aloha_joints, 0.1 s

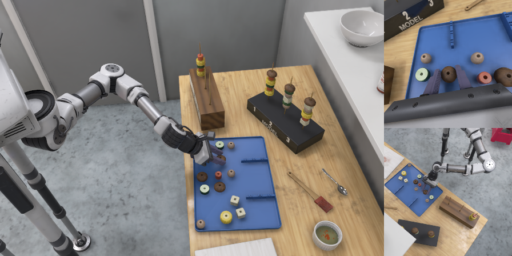R joints -41 79 103 125 149 68 -73, 734 -214 22, 65 -28 -70, -39 -92 0, 36. Torso joints 492. Base. Camera 277 -837 1044, 33 58 -74, 84 -54 -5
[-0.711, 1.377, 1.795, 2.177, 2.604, 1.186, -1.276, 0.33, 0.492, 0.000, 0.000, 0.000]

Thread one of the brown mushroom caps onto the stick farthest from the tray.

[-0.715, 1.397, 1.767, 2.194, 2.571, 1.200, -1.269, 0.32, 0.492, 0.000, 0.000, 0.000]
